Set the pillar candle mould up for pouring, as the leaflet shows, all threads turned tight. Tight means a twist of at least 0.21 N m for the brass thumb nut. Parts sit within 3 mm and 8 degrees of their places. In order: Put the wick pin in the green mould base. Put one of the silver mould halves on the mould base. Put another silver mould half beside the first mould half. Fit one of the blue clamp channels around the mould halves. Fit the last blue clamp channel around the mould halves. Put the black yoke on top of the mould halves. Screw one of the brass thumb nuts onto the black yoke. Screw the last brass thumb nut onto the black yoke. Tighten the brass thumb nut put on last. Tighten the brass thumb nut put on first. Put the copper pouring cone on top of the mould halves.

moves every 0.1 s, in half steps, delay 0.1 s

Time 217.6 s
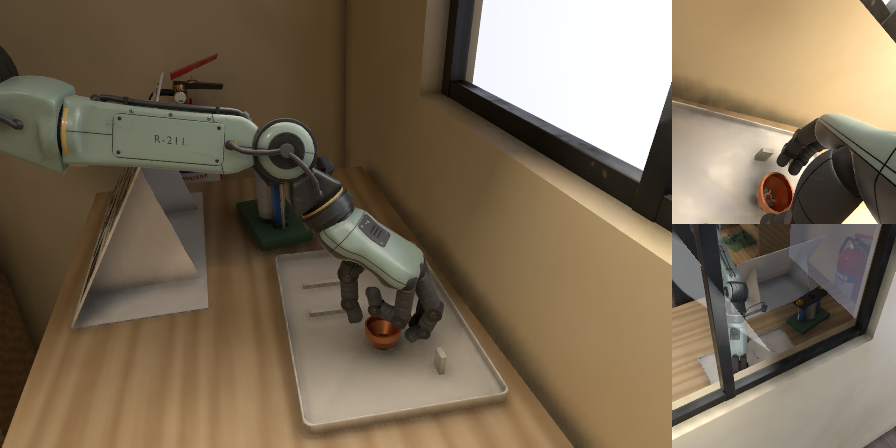C530 R518611382500600500594500467060t519517648i531596650m508596649r487549580e405530379

hold
hold
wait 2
Rt500504500i500497500m500497500
Rt500506500i500495500m500496500
Ri500495500m500496500
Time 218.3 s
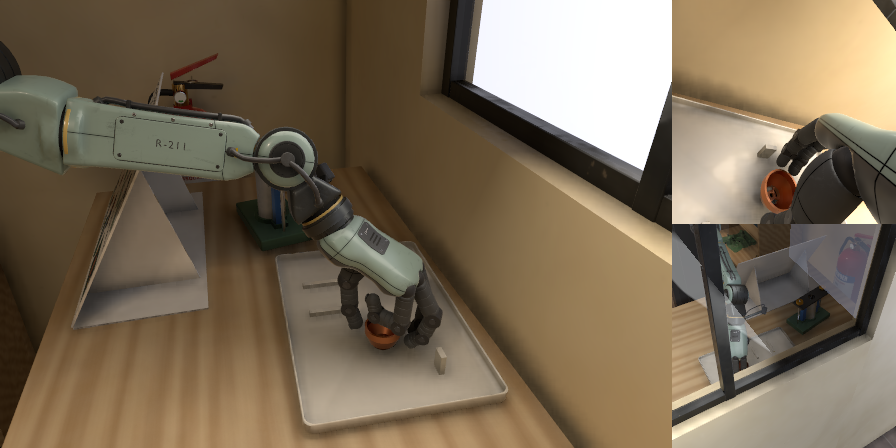C530 R518612382500600500594500467055t519520648i531594650m508594649r487549580e405530379

Rt500504500i500495500m500496500
Ri500495500m500496500
Rt500503500i500495500m500496500
Ri500495500m500496500
Rt500498500i500501500m500496500
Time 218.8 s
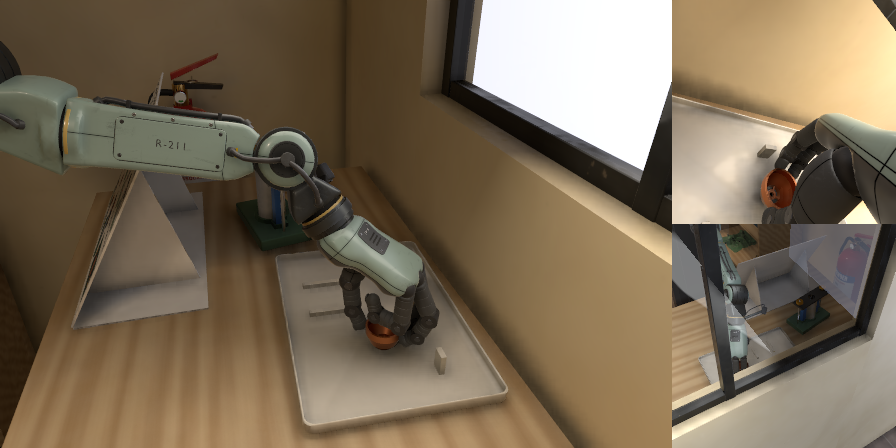C530 R518612382500600500594500467045t519523648i531587650m508588650r487549580e405530379

Ri500501500m500499500
Rt500504500i500498500
Rt501509499i500495499m500498499r500500497
Rt501511499i499494499m500496499
Rr500500496
Rt501510499i499494499m500495499r500500497
Rr500500497
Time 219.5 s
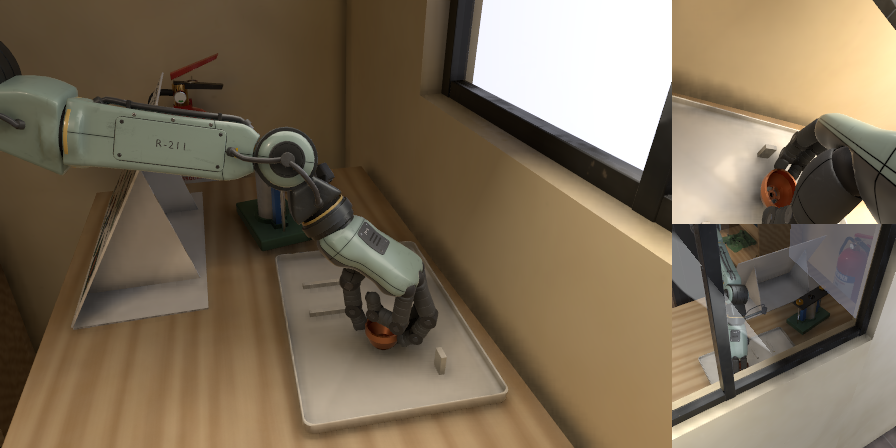C530 R518612382500600500594500467043t520524648i530586650m508587649r487549576e405530379

Rr500500497
Rm500496499r500501497
R500498500
R500494500r500501497
R500486500
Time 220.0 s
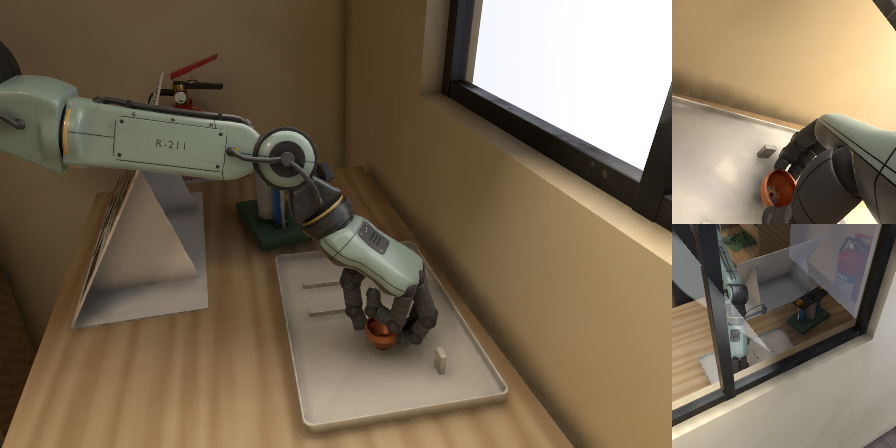C530 R518611382500600500594500467043t520524649i531586650m508586649r487550571e405530379

R500476500t500510498r500501497
R493462508499494502500
R484446524499484502500
R478438539500478500500
R468438555500476500500
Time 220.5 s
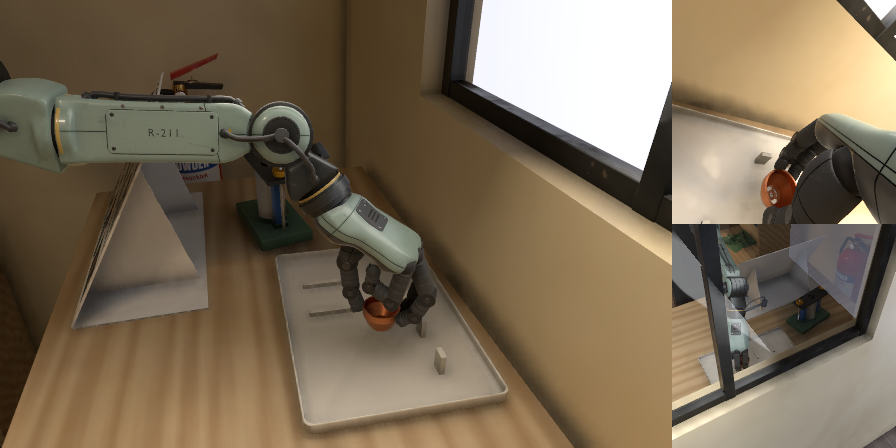C530 R516601385500600500597500475043t519524648i531586650m508586649r487551568e399535379

R462438570500474500500
R456434581499470502500
R452434588501468502500
R449438591501468502500
R449444593501466502500
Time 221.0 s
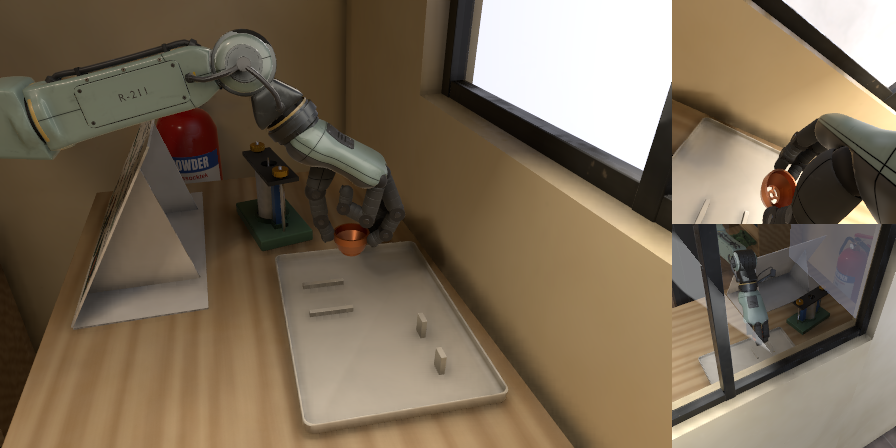C530 R504583406501600500600499501043t519524648i531586650m508586649r487551568e390540383

R445454598501466502500
R444464600499468502500
R443474604499468502500
R440480607501468502500
R440484607501468502500
